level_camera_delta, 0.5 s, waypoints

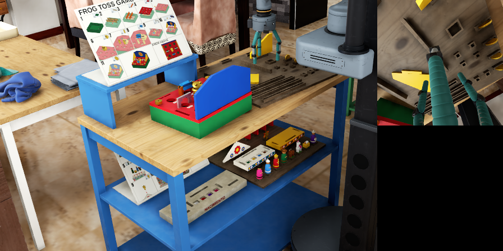R 283 741 2022, 0 100 0, 75 0 66, 107. Base. Camera 816, -4 46 89, 100 8 0

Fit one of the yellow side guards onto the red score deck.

R501499500500501500500 B500603499
